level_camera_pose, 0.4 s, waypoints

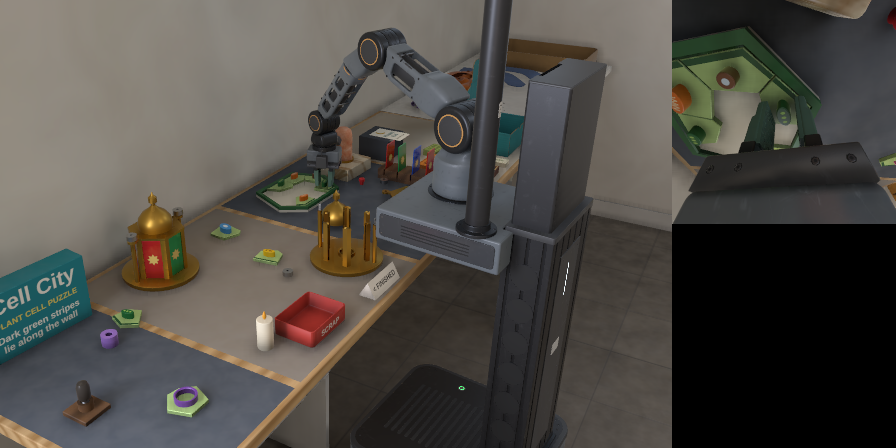R -33 860 2007, 0 100 0, 98 0 -18, 28. Base. Camera 1693, 0 45 89, 100 0 0
R492715752500600500598500482028 B500500500

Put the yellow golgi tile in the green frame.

R492713752500600500598500482035
